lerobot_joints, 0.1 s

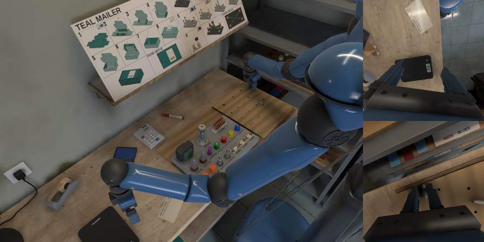R joints 30 32 43 -15 -73 -95, 515 -526 860, -9 -23 -97, -93 36 0, 25. L joints 34 27 86 0 -114 26, 501 495 1046, 0 0 -100, -86 50 0, 94. Torso joints 816. Base. Camera 85 670 1880, 44 -52 -73, -80 -59 -7
{"right_j1.pos": 29.8, "right_j2.pos": 32.4, "right_j3.pos": 42.9, "right_j4.pos": -14.5, "right_j5.pos": -73.4, "right_j6.pos": -94.9, "right_grip.pos": 27, "left_j1.pos": 33.5, "left_j2.pos": 27.4, "left_j3.pos": 86.3, "left_j4.pos": -0.1, "left_j5.pos": -113.9, "left_j6.pos": 26.2, "left_grip.pos": 100, "t1.pos": 816.4, "forward.pos": 0.0, "left.pos": 0.0, "turn_left.pos": 0.0}

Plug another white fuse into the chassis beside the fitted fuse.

{"right_j1.pos": 29.8, "right_j2.pos": 32.4, "right_j3.pos": 42.8, "right_j4.pos": -14.5, "right_j5.pos": -73.5, "right_j6.pos": -94.3, "right_grip.pos": 0, "left_j1.pos": 33.5, "left_j2.pos": 27.4, "left_j3.pos": 86.3, "left_j4.pos": -0.1, "left_j5.pos": -113.9, "left_j6.pos": 26.2, "left_grip.pos": 100, "t1.pos": 816.4, "forward.pos": -0.1, "left.pos": 0.1, "turn_left.pos": 0.0}
